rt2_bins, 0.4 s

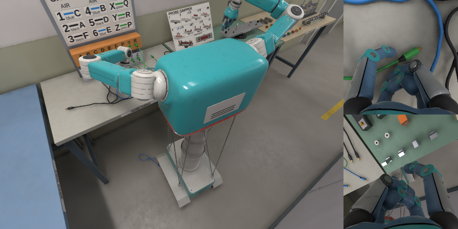R 400 -405 1118, 19 7 -98, -92 -33 -20, 0, tips 0 18 95, 15 0 123, 0 -16 67, -15 0 123. L 446 292 854, -30 25 -92, -72 58 39, 0, tips 0 -18 95, 19 0 124, 0 16 67, -19 0 124. Base. Camera -424 404 1597, 55 -29 -78, -45 -89 1

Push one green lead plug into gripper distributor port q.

0 128 128 128 128 128 128 255 128 128 128 128 128 128 128 128 128 128 128 128 127 128 133 128 128 128 255 128 128 128 128 128 128 128 128 128 128 128 128 128 128 128
